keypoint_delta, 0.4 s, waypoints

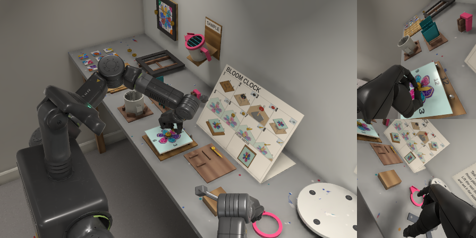R 173 846 573, 0 100 0, 56 0 83, 61, tips 15 -5 125, 15 99 125, 6 43 74, -10 41 65, -21 39 59. L -25 907 1047, 1 100 2, 67 1 -74, 2, tips 18 -34 107, 18 -57 109, 6 -45 63, -10 -43 56, -22 -42 51. Base. Camera 979, 0 63 78, 100 0 0

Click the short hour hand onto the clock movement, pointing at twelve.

R500500500498500497503500504t500499500i500500499m500500500r500500499l500500500 L478508512499499505500499493t501492497i502508496m500500500r500500500l500500500 B500500500
